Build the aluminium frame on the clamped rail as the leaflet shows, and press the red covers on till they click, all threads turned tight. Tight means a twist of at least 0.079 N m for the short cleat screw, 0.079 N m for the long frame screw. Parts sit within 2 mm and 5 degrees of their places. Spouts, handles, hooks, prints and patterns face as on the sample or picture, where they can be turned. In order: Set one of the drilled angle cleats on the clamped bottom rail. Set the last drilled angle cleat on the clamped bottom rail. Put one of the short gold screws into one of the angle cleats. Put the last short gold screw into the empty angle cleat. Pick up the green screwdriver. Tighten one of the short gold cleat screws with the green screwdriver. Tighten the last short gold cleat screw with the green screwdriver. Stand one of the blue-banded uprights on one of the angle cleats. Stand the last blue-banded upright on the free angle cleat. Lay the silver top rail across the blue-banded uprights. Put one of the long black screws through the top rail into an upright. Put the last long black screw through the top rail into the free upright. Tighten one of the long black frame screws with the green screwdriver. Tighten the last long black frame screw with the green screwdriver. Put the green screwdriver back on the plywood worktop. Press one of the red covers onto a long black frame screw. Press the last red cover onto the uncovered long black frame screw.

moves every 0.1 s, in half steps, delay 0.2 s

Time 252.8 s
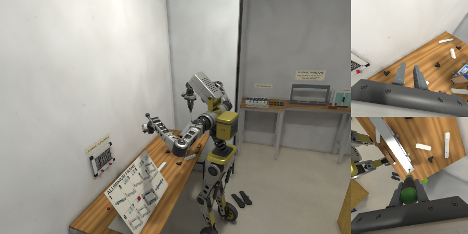C523 R526676716500600499449501586028e594633739 L435678606458564564590519540022e498661514

R500504500500608500500
R500504500500610500500e508484494
R500504500500610500500
R500504500500610500500
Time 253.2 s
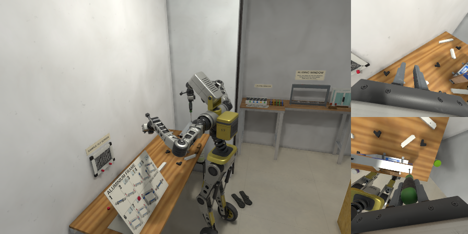C523 R526676716500600499516501599028e595629737 L435678606458564564590519540022e498661514

R500504500500610500500e506482491
R500504500500610500500
R500504500500610500500
R499504498500608500500
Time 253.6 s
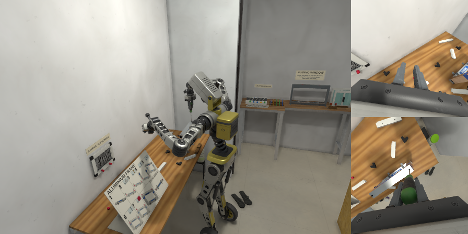C523 R527676716500600500588500547028e596625735 L435678606458564564590519540022e498661514

R499504498500608500500e503478488
R500504500500610500500
R500504500500610500500
R500504500500610500500e504476485
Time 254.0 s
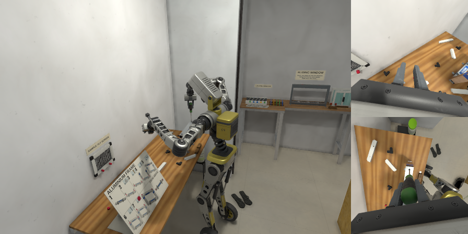C523 R527676716500600500595500469028e597621733 L435678606458564564590519540022e498661514

R499504498500602500500
R500504500500564500500
R500504500500524500500
hold
